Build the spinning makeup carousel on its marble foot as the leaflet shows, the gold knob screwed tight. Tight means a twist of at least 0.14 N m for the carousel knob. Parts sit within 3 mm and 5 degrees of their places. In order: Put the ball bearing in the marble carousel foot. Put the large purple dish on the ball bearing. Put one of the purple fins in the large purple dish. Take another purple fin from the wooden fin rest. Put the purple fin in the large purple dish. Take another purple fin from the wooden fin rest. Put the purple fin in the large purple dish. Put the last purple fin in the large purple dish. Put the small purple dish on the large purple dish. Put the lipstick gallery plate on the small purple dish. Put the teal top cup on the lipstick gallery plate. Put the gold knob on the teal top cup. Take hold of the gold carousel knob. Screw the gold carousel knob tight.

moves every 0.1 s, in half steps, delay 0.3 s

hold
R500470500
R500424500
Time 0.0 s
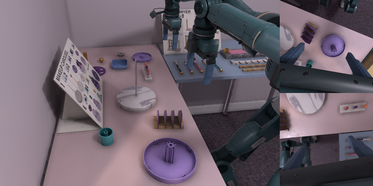C534 R538607516500600500473500596110e603557553 L550596420500600500526500403110e588552356

R500424500
R500464500
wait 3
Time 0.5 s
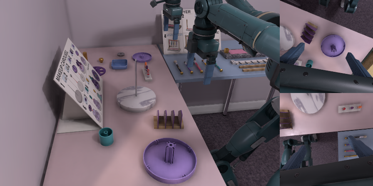C534 R538595516500600500472500596110e604551550 L551596420500600500526500403110e588552356

hold
R498500504501500502500
R494502509501498504500
R490502514502498506500
R486502519503498508500e508502504
R483502524502496511500e511504505
R482504530503494512500e513510508
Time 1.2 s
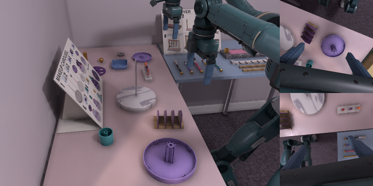C534 R537595517498600500472499596110e605552551 L550596420500600500526500403110e588552356

R479504536506494515500e514514510
R475504541507492517500e512518511
R470506545510492518500e512520511
R468506549511490519500e512522511
R466504550514488520500
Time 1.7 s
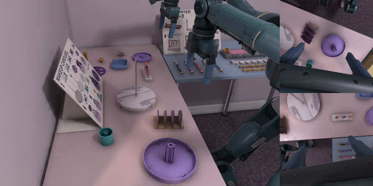C534 R532596525486599504468492594110e608555553 L550596420500600500526500403110e588552356

R466504553516486520500
R462506555517484522500e511530512
R460506554520482522500e505534511
R459504553524480520500e502538511
R456502549528478520500e498538508
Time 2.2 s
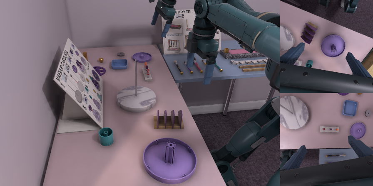C534 R523597539467593512460474588110e611562556 L550596420500600500526500403110e588552356

R451498546531476520500e497536507
R450496540535474519500e493534505
R448492533540474519500e489532502
R443486527542472519500e487534502
R439478517546468517500e480532499
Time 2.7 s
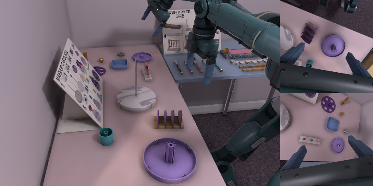C534 R510598553445580525452446569110e610572558 L550596420500600500526500403110e588552356

R439470506550468517500e473526496
R436462495556468518500e475522495
R435450484560468517500
R437442473563468515500
R440432461567468517500e466514489
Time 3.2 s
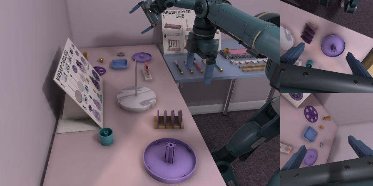C534 R494592558425555536450417523110e604580557 L550596420500600500526500403110e588552356

R443420452571470519500e468496488 Le500496500
R445410441571470522500e467488487 Le501498502
R436386425578464532500e460486481
R434374407576458540500e460478481 Le502498499
R454408415551458535500e475480485
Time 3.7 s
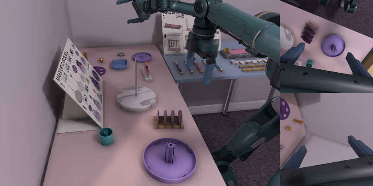C534 R479576550409522535464415461110e596583554 L550596420500600500526500403110e588552356

R468436425538458527500e482484488
R478456425534458521500e486484490
R487472429533458513500e490484492
R494488431535458505500e490482492
R500504440536462500500e493480493
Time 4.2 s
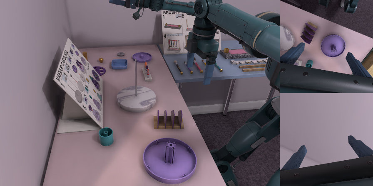C534 R465551528402481500511446417110e588578550 L550596420500600500526500403110e588551356

R504514446535464495500e492476491
R508528458535468488500e495478493
R512534468536470485500e494474492
R515542483536474482500e497474492
R517544493535480481500e498480494
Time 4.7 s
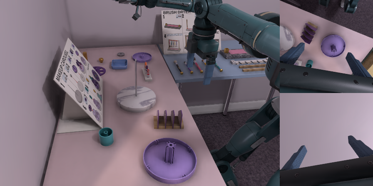C534 R464551511410487458544475414110e586572548 L550596420500600500526500403110e588551356

R519546504533484477500e499482496
R522546514532486476500e501478494
R523544523529490475500
R525540529526492475500
R525536533525496476500
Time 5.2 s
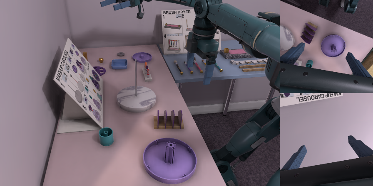C534 R469563508421519441559494419110e585566547 L550596420500600500526500403110e588551356

R523530533521498478500
R523526533518498480500
R522524531516500481500
R520518530515502483500e507480495
R518514526513502487500
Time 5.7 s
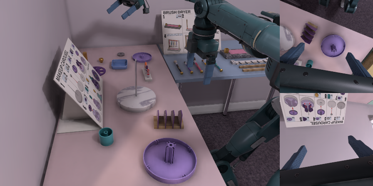C534 R475573516432549445563499422110e586562546 L550596420500600500526500403110e588551356

R514510520508500490500
R510508515504500492500
R506504508504500495500
hold
hold
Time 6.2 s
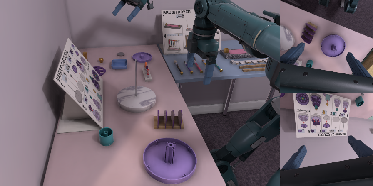C534 R480577523439563451562500422110e586559545 L550596420500600500526500403110e588551356

hold
B502499497
B510494486
B522486470
B533479455
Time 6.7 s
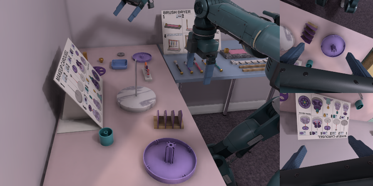C534 R481577524440564453562500421110e586559545 L550596421500600500526500403110e588551356

B541473444
B546469436
B548467432
B546469434
B541472441
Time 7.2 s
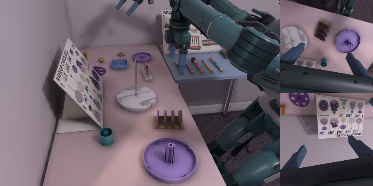C534 R479577561432564464547500412110e587559563 L529596447500600500508500400110e555551376

B535477450
B526483464
B514491480
hold
hold
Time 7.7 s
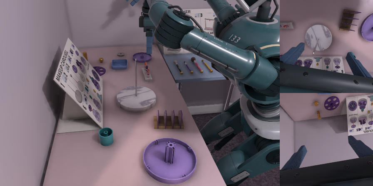C534 R486578604427564478528499404110e592559583 L511596482501600500487500401110e522551408

hold
hold
hold
hold
hold
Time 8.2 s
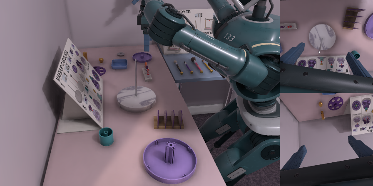C534 R487577606426564479527500404110e593559584 L511596483500600500486500401110e521551409

hold
R492528506500508500466 L501500470
R484556511500516500500e501532512 L502500436
R477580516500520500500e502548513 L503500408
R473590521501524502500e498546511 L505500397
R473596524501528502500e496542508 L506500392
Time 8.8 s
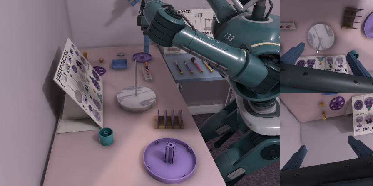C534 R485584607425565484521499402099e593562585 L511596476500600500486500401110e520551402

R474598523500528500500e491534504 L506500389
R476600521500528500500e488528501 L505498387
R478598520501528502500e483526500 L505500390
R480600521501528502500e476522497 L505500390
R485600520501528502500e469524497 L506500389
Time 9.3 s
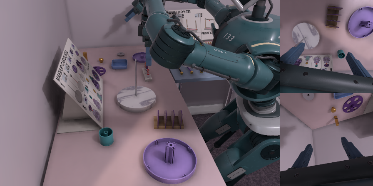C534 R478610613424565503496499400076e590573587 L513596447500600500486500401110e523554373

R488600521503530501500e467526494 L506500389
R489602520502530499500e457528491 L505500387498500501500
R488600518500528500500e452530487 L503502388
R491598518501528502500 L505504390
R493582515501524502500e461542483 L505506390
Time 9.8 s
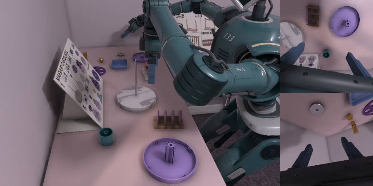C534 R474638619427565524469500405076e582580585 L514596416500600500486500401110e537561347

R494562512500520500500 L504506393
R498536508 L504504407
L503504427
L502504460
hold
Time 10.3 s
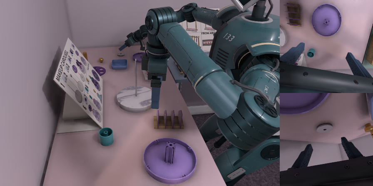C534 R472658622433565537451500413076e572589581 L515598387500600501486500401110e555571330

hold
hold
R489514505
R477528509
R472540509
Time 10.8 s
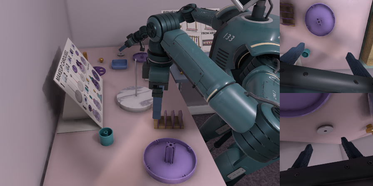C534 R472658622433565537451500413076e572589581 L516598382500600500486500401110e559573328

R472540509
R480534506
R489528505
R495516503
hold
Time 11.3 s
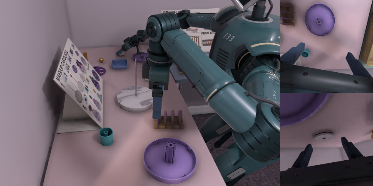C534 R466667625433565537451500413076e562598574 L515598382500600500486500401110e559573328

hold
hold
R500500500500500500460
R500500500500500500460
R500500500500500500460
R500500500500500500460
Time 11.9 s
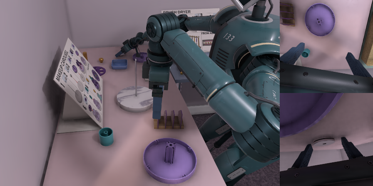C534 R465669625433565537451500413072e561601572 L515598383500600500486500401110e559573328

R500500500500500500460
R500500500500500500490
R499484498500500500490
R501458497500500500490
R504434485500490500500
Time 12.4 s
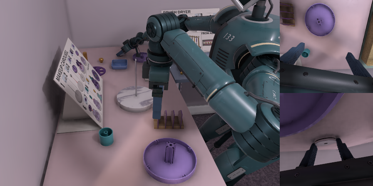C534 R465669625433564538451500413051e561601572 L516598383500600500486500401110e559573328

R508424458500476500500
R508430431500460500500
R511446407499448498500
R514458393497440499500
R516460389498438501500
